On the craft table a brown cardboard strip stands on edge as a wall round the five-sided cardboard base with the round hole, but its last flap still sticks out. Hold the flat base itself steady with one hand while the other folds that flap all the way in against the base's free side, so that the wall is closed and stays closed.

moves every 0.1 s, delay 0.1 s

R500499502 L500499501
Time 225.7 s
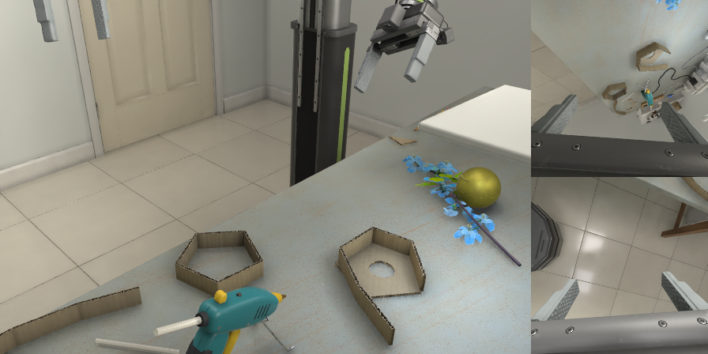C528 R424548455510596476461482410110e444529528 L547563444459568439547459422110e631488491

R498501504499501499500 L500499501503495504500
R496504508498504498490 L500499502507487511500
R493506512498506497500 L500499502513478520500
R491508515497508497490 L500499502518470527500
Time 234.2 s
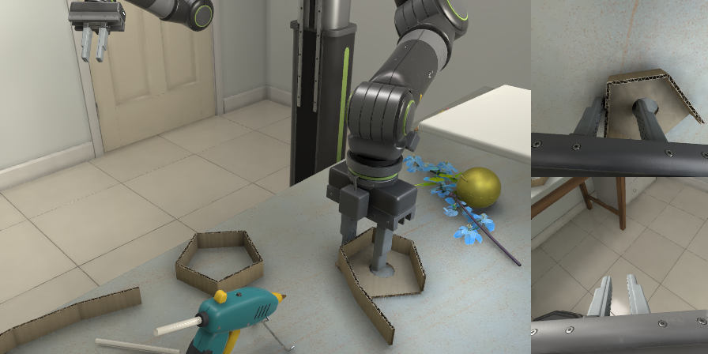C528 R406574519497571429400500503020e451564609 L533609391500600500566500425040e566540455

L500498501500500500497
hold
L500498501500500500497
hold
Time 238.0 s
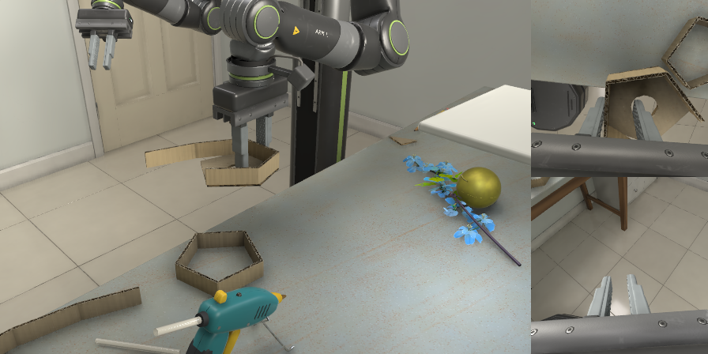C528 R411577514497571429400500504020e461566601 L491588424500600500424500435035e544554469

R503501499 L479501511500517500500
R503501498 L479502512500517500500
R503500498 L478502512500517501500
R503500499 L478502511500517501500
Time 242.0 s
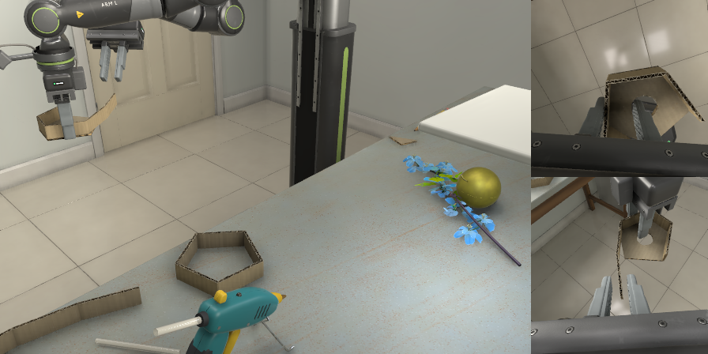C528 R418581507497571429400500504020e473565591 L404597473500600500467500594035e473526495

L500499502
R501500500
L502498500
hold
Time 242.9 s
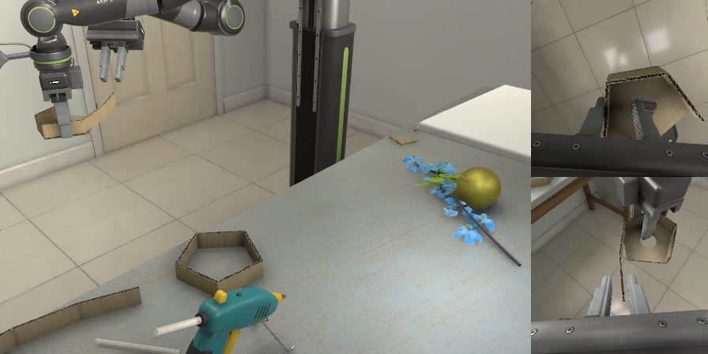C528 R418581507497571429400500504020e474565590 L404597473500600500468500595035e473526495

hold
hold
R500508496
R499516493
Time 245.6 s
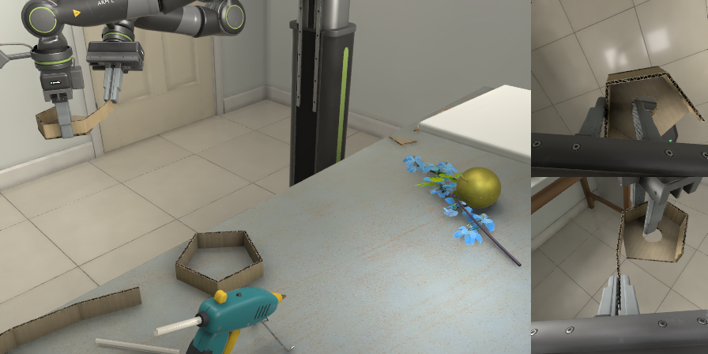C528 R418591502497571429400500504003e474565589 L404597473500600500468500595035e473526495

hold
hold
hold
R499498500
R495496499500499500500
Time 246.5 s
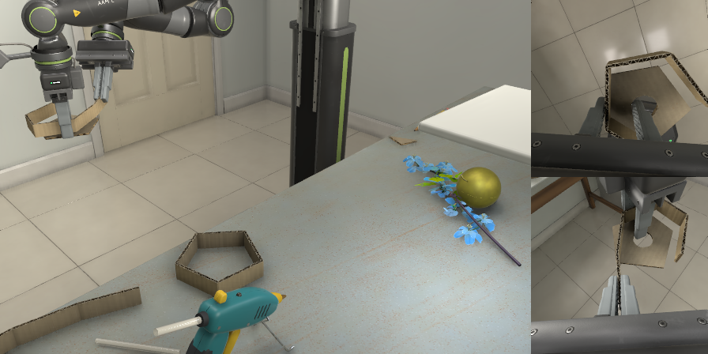C528 R410590500500571429400500500003e463566590 L404597473500600500468500595035e473526495

R491499496500496501500
R497499499499493500500
R498498500499490500500
R496499500500487500500
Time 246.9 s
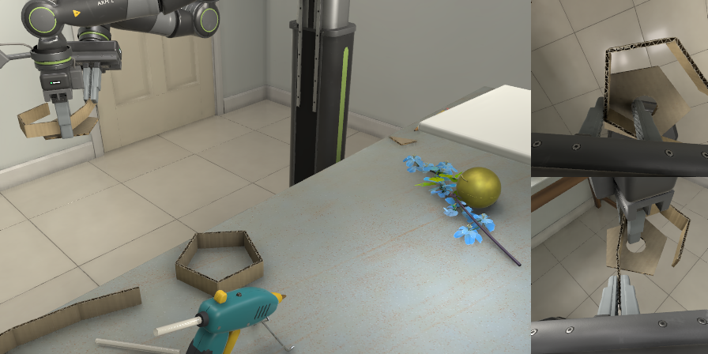C528 R408590500509570429401500488003e454565590 L404596473500600500468500595035e473526495

R495499498500485500500
R495499498500483500500
R495499498500483500500
R495499497500483500500
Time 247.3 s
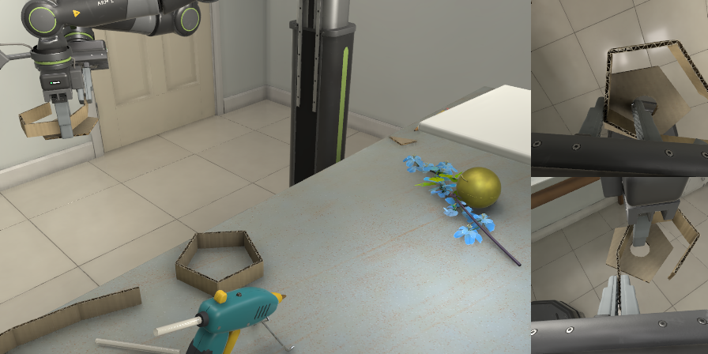C528 R405590499524570433406500466003e441563589 L404597473500600500468500595035e473526495

R496499497500482501500
R496499497500482501500
R496499496500483500500
R496499495501483500500
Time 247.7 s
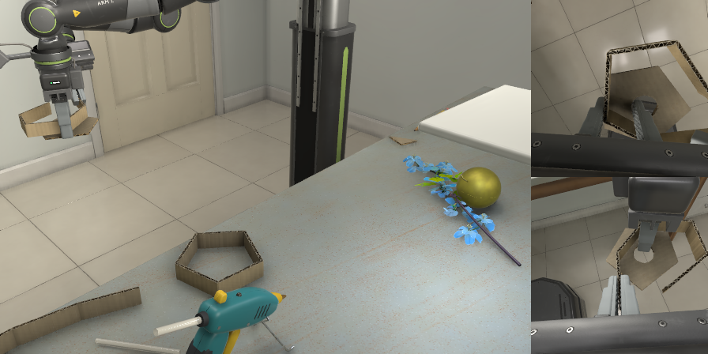C528 R402590497544570444421500439003e430558583 L404597473500600500468500595035e473526495

R496499495500483500500
R497499495500483501500
R497499495500483501500 L503498501
R498499494500483500500
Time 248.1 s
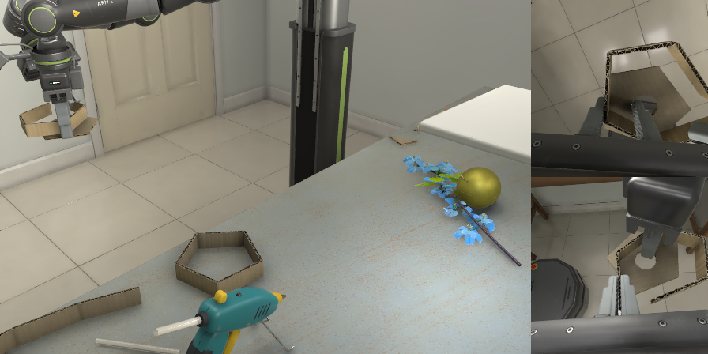C528 R401590495555570456438500422004e421552573 L404597473500600500468500595035e473526495

R498499494500484500500
R499499494500485501500
R500499495500487501500
R500498496500489501500
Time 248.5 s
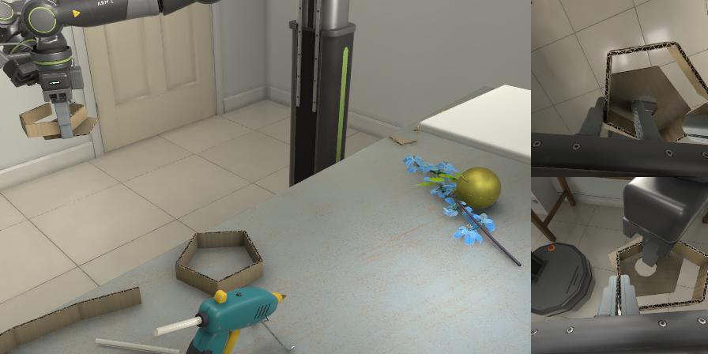C528 R399590493565570470458500409004e415543563 L404597473500600500468500595035e473526495

R501498497500492500500
R501499498500495500500
hold
hold
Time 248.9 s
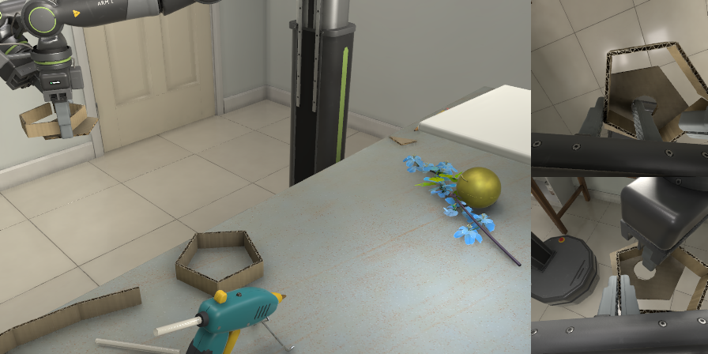C528 R399590492567570476467500406004e412539558 L404597473500600500468500595035e473526495

hold
R502499499500498501500
R502499498500496501500
R501498498500496500500
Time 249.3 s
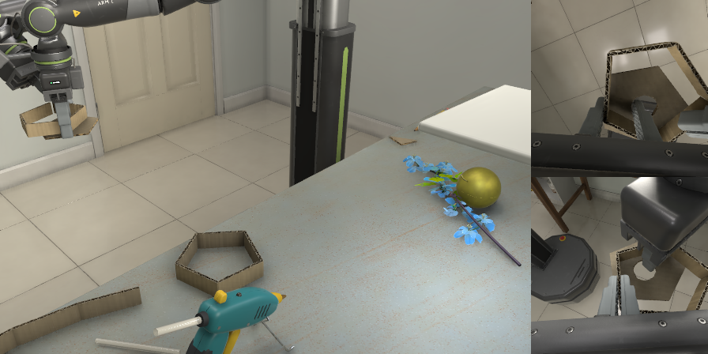C528 R399590492568571479470500405004e412538556 L404597473500600500468500595035e473526495

R501498498500497500500
hold
hold
R502499500499500500500
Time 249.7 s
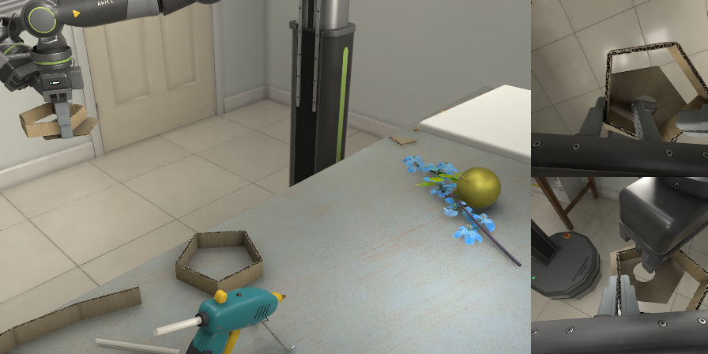C528 R399590491568571481473500404004e411535554 L404597473500600500468500595035e473526495

hold
hold
R501498500500500501500
R501498500500499501500
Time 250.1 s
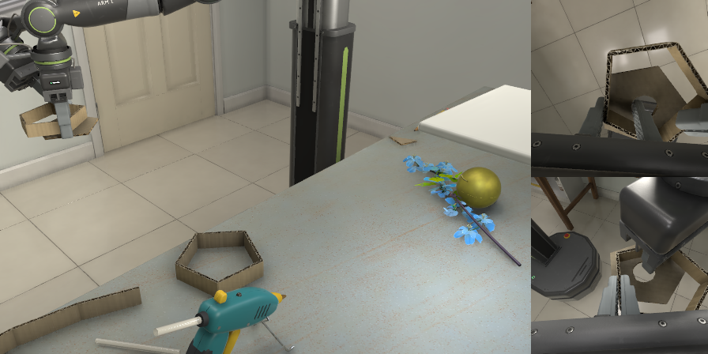C528 R399590491568570481474500403004e411535554 L404597473500600500468500595035e473526495

R502499499500499500500
R502499500
R501498502
R501498503
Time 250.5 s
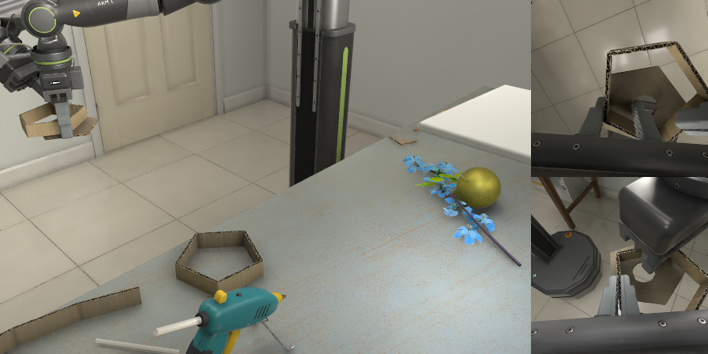C528 R398590491569570482475500403004e410534553 L404597473500600500468500595035e473526495

R501499504
R502499504
R508498505
R514498505
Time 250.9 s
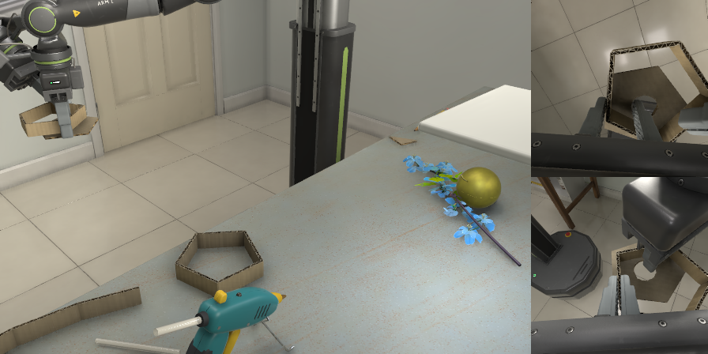C528 R400590493569571482475500403003e411536555 L404597473500600500468500595035e473526495

R517500504
R514500503
R509501501
R505501499
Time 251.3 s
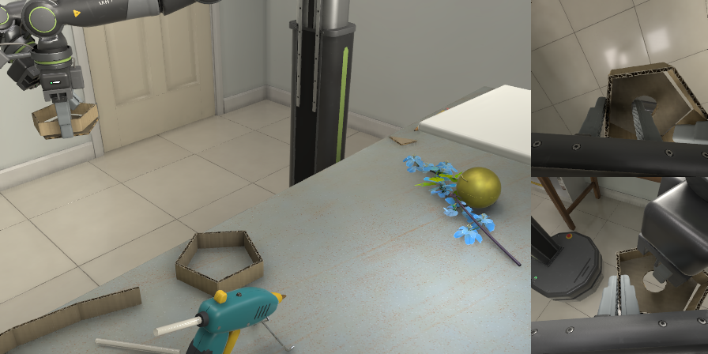C528 R404591494569570482475500403003e415541558 L404596473500600500468500595035e473526495

hold
hold
R502499500
hold
hold
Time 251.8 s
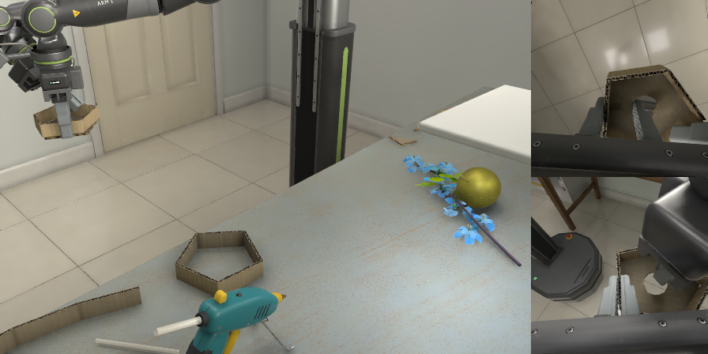C528 R405591493569570482475500403003e416541558 L404596473500600500468500595035e473526495

R502498500
R502497501
R503498501
R504499501
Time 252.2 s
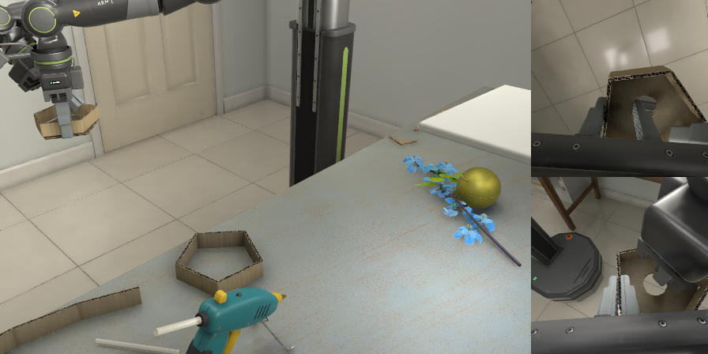C528 R405591493569570482475500403003e416542558 L404597473500600500468500595035e473526495

hold
hold
R502500501
hold
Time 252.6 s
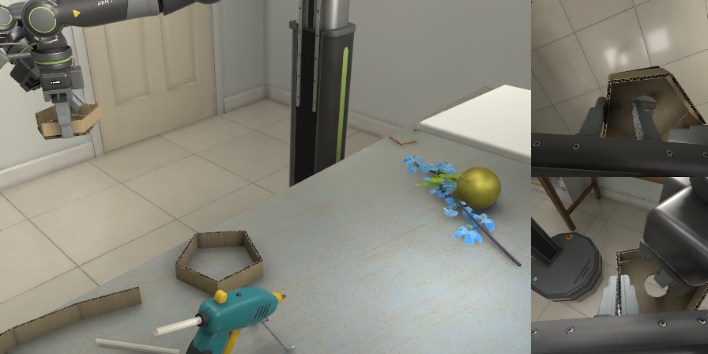C528 R405591494569570482475500403003e416542558 L404597473500600500468500595035e473526495

hold
hold
R502498500500500500511
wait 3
R501499501
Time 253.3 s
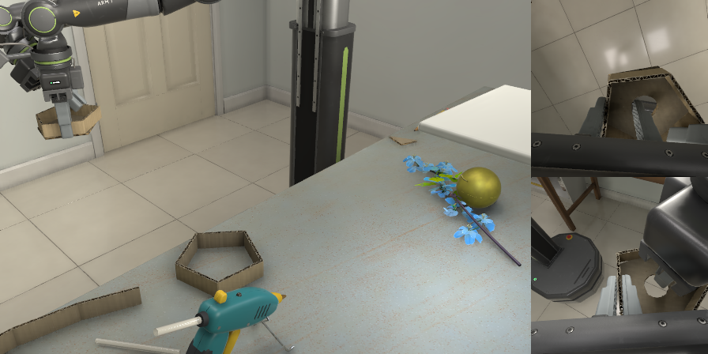C528 R405591493569570482475500403014e416542558 L404597473500600500468500595035e473526495

hold
hold
hold
R500494501
R496486502
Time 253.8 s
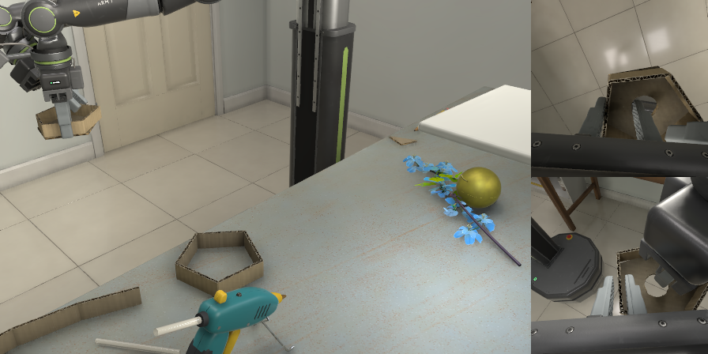C528 R405590494569570482475500403014e416542558 L404597473500600500468500595035e473526495

R493482503
R492481503
R494486502
R498493501
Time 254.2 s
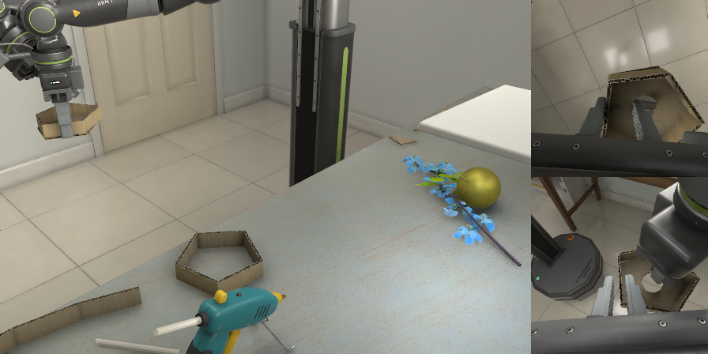C528 R401584495569570482475500403014e413540559 L404597473500600500468500595035e473526495

hold
hold
hold
hold
R493496504500502501500 L509498496500497500500
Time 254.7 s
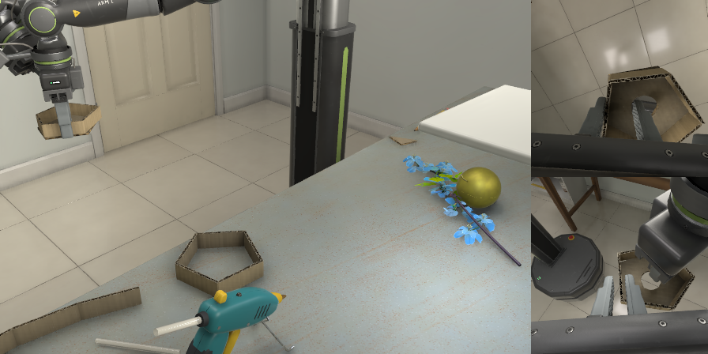C528 R401583495569570482475500403014e413540559 L404597473500600500468500595035e473526495

R483492508500505503500 L516496490500492500500
R476490511501508505500 L523495485500487501500
R471488513502510506500 L527495482500484500500
R469487514503511506500 L529495480500483500500
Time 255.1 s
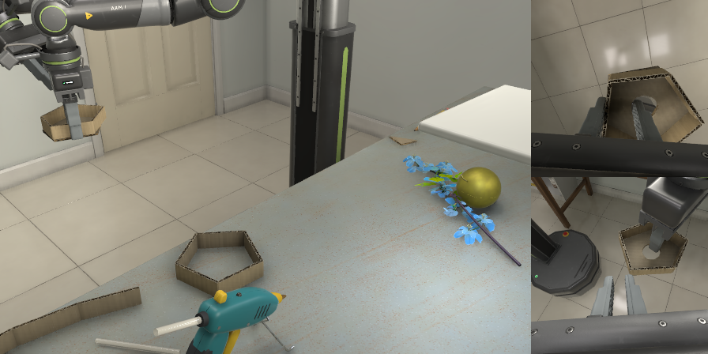C528 R389579500560576475462500407014e408540565 L414595466500600500448500586035e481536496

R468488514503511506500 L530494479500482500500
R469488514502510505500 L530494479500482500500
R473488513502509505500 L530494479500482500500
R479491510502507504500 L530495480500481500500
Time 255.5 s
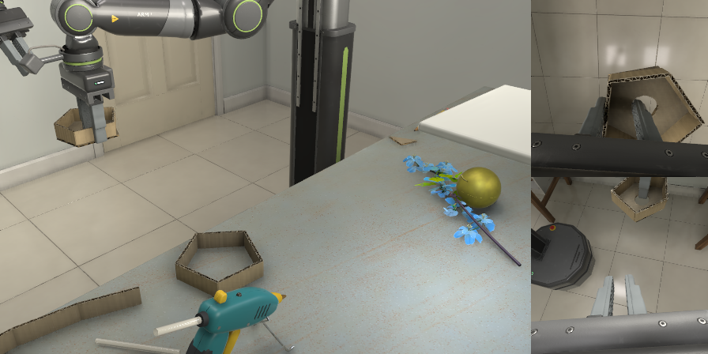C528 R375574506550581470449500414014e402537571 L426592457499600500427500568035e490544493

R486494507502505503500 L529495480500481499500
R494496503 L529495480501482499500
L529495481501482500500
L528494481500482500500
